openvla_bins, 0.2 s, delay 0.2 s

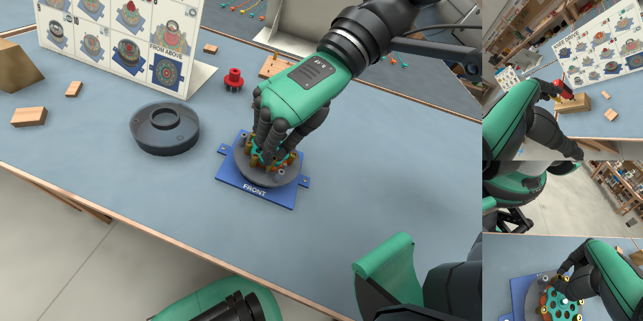R 50 -6 266, -17 63 76, -85 30 -44, 1, tips 15 35 124, 16 57 126, 7 45 64, -10 43 57, -22 42 51. L -381 -172 11, -18 42 89, 4 91 -42, 96, tips 15 12 123, 21 -106 124, 4 -106 125, -13 -107 122, -28 -104 102. Base. Head -26 35. Camera 1086, 16 -57 -80

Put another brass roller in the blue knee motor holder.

128 128 129 128 127 129 1 126 122 130 127 134 130 128 128 128 128 128 128 128 128 128 128 128 128 128 128 128 255 128 128 128 128 128 128 128 128 128 128 128 128 128 128 128 128 128 128 128 128
